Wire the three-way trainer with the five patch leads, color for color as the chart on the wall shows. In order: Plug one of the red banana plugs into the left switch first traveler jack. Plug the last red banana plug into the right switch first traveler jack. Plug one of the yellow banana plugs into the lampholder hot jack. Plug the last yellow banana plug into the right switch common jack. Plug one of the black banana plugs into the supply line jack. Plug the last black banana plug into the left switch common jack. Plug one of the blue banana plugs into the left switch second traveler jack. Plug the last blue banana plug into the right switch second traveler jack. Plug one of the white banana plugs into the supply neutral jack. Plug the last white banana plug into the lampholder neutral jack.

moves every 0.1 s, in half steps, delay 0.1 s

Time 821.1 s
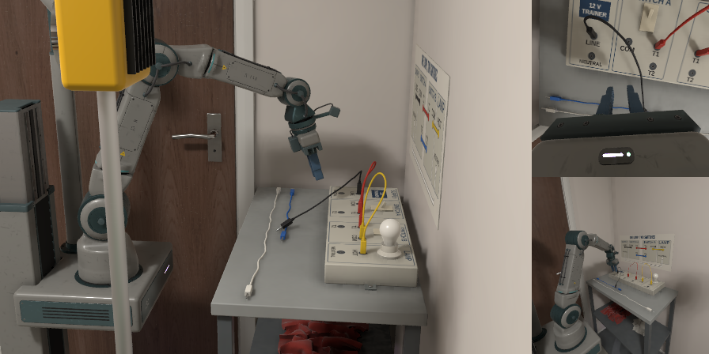C517 R530629668524597504517500402024e436551639

R450514447491482539500
R453520452490482537500
R456526455490484537500
R460538458488484536500
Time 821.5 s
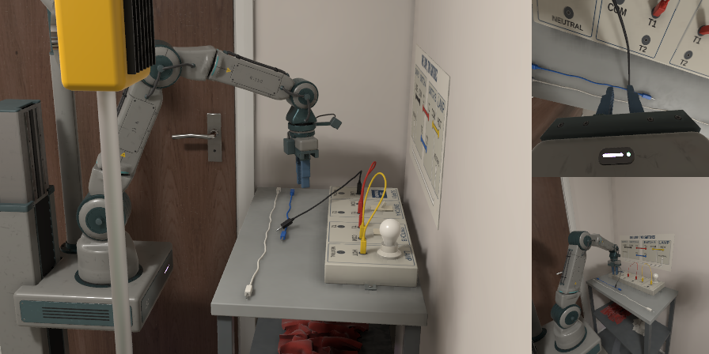C517 R520632658498600499529500404024e440552637

R465548461488482536500
R471548471488484530500
R481540480492488523500
R489528489494492515500
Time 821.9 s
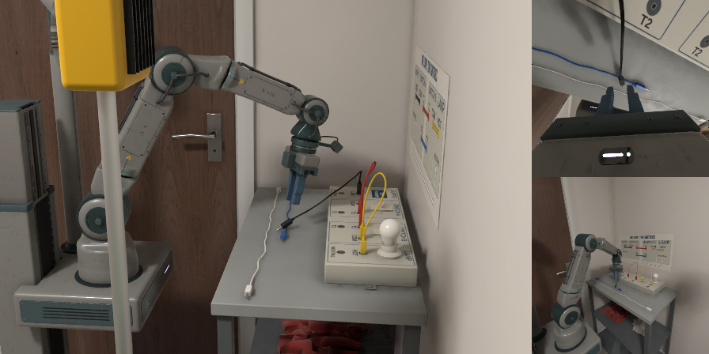C517 R515641652478597491540500408024e448556637

R494516492
hold
hold
hold
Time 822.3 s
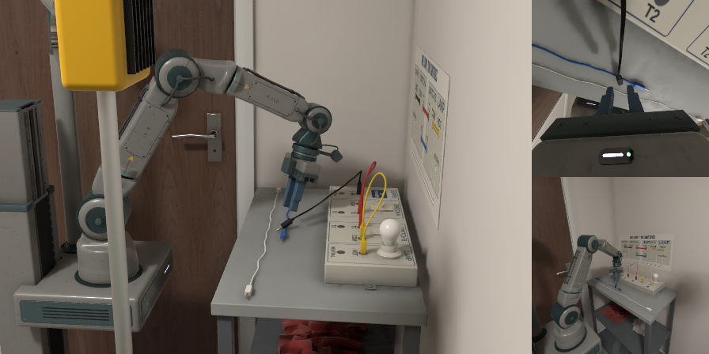C517 R514643651475596489541500409024e449557637

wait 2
R498512499
R494526498
R490538497
R490542497498500499500
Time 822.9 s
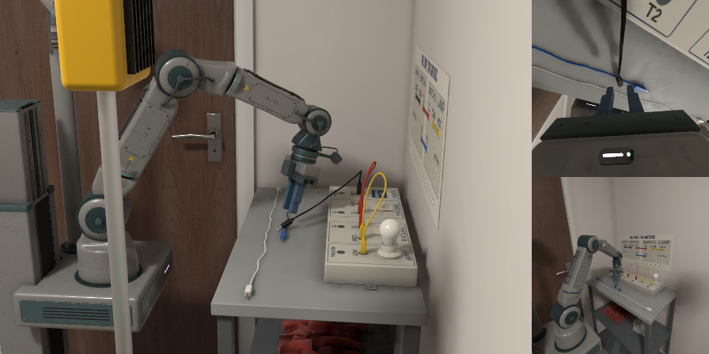C517 R513647651475596489541500409024e450557637

R492536498
R494526498
R496514499
hold
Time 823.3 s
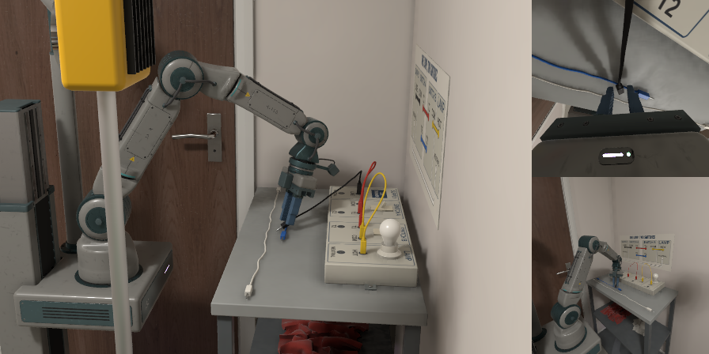C517 R512653651475596488541499409024e451558637

hold
R502498501500500500476
hold
hold
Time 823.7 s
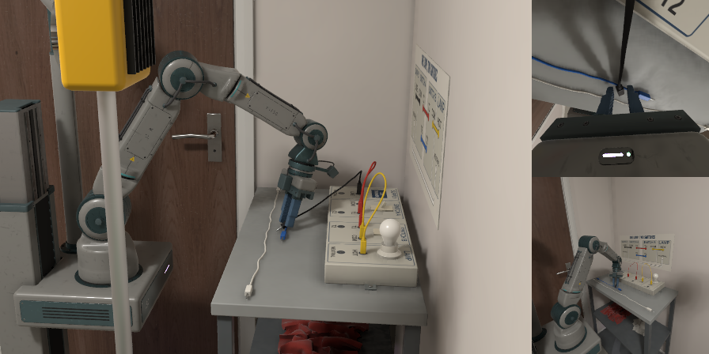C517 R512653651475596488541499409019e451558638

hold
hold
hold
R502484501504504493500
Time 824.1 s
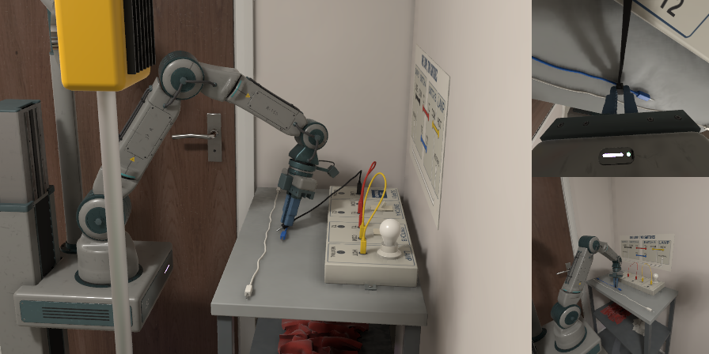C517 R512653651475596488541499409011e451558638

R506464502506508485500
R511444505510512478500
R517438507512514472500
R526440509511516468500
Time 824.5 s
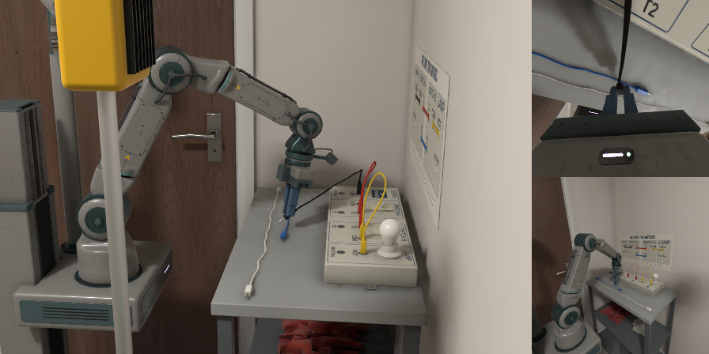C517 R514644652488599495534500406011e442553636

R534444511511518466500
R543452516509518465500
R549458518509518465500
R556468522507516467500
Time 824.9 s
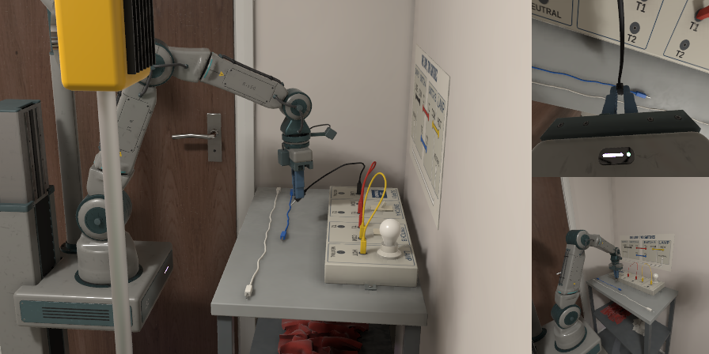C517 R522634654511599502522500402011e434550636

R562474523507516467500
R568482525505516466500
R568484525506516464500
R570490525504516464500
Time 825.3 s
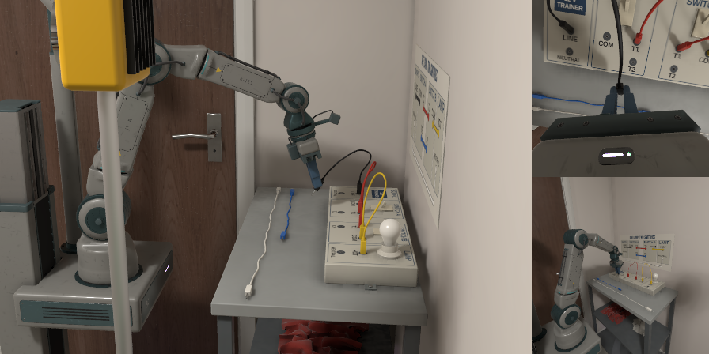C517 R533630659532595504512500401011e433550637

R568494523502518463500
R568500523502518463500
R569508521499518465500
R569518521499516465500
